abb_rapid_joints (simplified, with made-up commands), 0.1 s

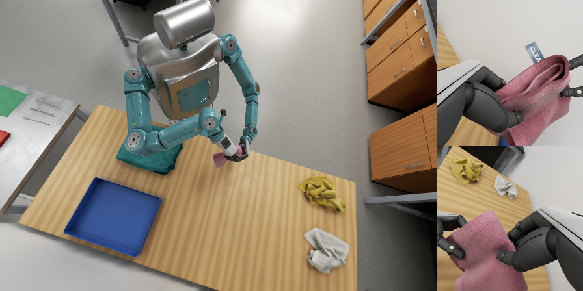R joints 94 26 -69 102 61 -92 58, 526 -68 1153, 0 0 -100, 98 20 0, 4, tips 19 41 123, 21 65 126, 5 56 127. L joints 41 24 -54 80 -10 27 154, 526 -23 1057, -17 -94 29, -98 18 0, 8, tips 15 -32 124, 21 -55 126, 4 -55 126. Torso joints 345. Base. Camera 683 -281 1887, -26 26 -93, 55 83 7
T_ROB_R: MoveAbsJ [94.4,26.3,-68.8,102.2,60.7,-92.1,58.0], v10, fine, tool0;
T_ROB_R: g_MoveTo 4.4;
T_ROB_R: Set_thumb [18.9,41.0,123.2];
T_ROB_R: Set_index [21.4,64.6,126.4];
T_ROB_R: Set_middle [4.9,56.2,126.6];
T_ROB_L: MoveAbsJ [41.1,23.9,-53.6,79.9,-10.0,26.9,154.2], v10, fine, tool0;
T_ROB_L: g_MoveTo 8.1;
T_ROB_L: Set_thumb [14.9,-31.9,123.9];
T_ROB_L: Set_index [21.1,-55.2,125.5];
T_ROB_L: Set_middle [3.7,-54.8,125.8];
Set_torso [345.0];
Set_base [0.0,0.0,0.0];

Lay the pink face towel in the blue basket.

T_ROB_R: g_MoveTo 0.0;
T_ROB_R: Set_thumb [16.4,55.8,117.0];
T_ROB_R: Set_index [21.4,61.4,125.7];
T_ROB_R: Set_middle [5.0,45.3,121.4];
T_ROB_L: MoveAbsJ [41.3,23.7,-53.6,79.5,-10.0,27.1,154.2], v20, fine, tool0;
T_ROB_L: g_MoveTo 0.0;
T_ROB_L: Set_thumb [15.8,-42.8,120.9];
T_ROB_L: Set_index [20.8,-49.1,123.2];
T_ROB_L: Set_middle [4.7,-49.8,123.8];
Set_base [0.1,0.1,0.0];
